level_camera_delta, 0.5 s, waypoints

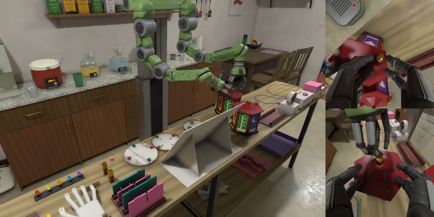R 426 528 1285, 72 57 41, 49 0 -87, 80, tips 18 -48 147, 18 48 147, -18 48 147, -18 -48 147. L 510 534 1337, 1 98 -17, 100 0 5, 26, tips 18 21 146, 18 -21 147, -18 -20 146, -18 20 147. Base. Camera 709, 0 46 89, 100 0 0

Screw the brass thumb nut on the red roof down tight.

R499506500500500501501t500500500i500500500m500498501r500503501 L515500510500376500501t500500500i500500500m500500499r500500500 B500500500
